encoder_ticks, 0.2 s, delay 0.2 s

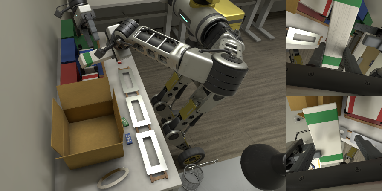R joints 105 23 -93 68 138 -76 24, 501 3 264, -17 65 -74, 27 -69 -67, 94. L joints 119 52 -106 111 126 -49 65, 439 76 256, 18 -68 -71, 19 -68 70, 41. Torso joints 371. Base. Camera 505 737 711, -19 -65 -74, -96 28 0
3242,2310,988,2821,3622,1180,2320,94,3404,2644,837,3312,3486,1495,2784,41,371,0,0,2048

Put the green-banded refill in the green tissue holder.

3242,2297,1000,2812,3644,1192,2369,94,3404,2645,838,3312,3486,1495,2783,39,371,0,0,2048
